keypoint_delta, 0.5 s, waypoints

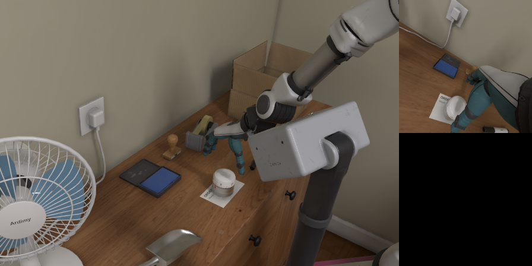R 118 668 912, 0 100 0, -75 0 67, 96, tips 15 -13 123, 21 105 124, 4 107 125, -12 107 122. Camera 781, 4 54 84, 100 -8 0

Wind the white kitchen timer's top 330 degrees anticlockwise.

R477454488t500500500i500501500m500500500r500500500
